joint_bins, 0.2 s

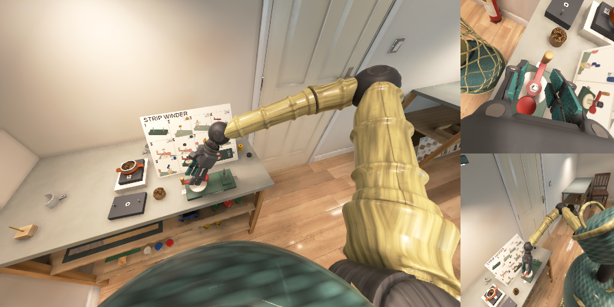R joints 108 37 63 124 115 38 -35, 547 59 94, -15 56 -82, 97 25 -1, 44. Torso joints 584. Base. Camera 130 -17 635, 69 -14 -71, -20 -98 0

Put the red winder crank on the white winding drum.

128 128 128 128 128 128 128 104 128 128 128 128
